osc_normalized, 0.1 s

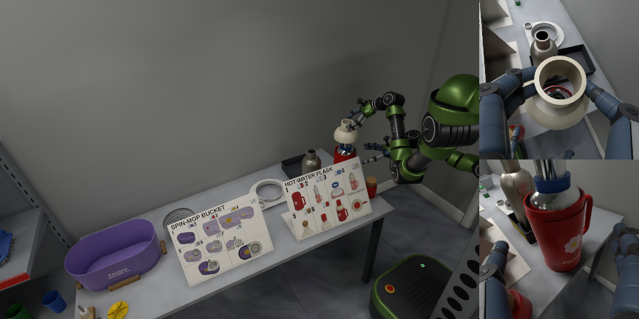R 545 -1 186, 72 61 -33, 64 -76 -2, 126, tips 0 -75 146, 12 74 147, -12 74 147. L 620 72 371, 39 66 -64, 86 -51 -1, 49, tips 0 35 145, 12 -32 146, -12 -32 146. Base. Camera -336 1094 1205, 74 -31 -60, -47 -87 -14

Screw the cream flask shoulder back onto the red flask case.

[-0.007, -0.005, -0.010, 0.012, -0.016, 0.009, -1.00, 0.000, 0.000, 0.000, 0.000, 0.000, 0.000, 0.000, 0.000, 0.000, 0.000, 0.000, 0.000, 0.000, 0.000, 0.000, 0.45, 0.000, 0.000, 0.000, 0.000, 0.000, 0.000, 0.000, 0.000, 0.000, 0.000, 0.000, 0.000]
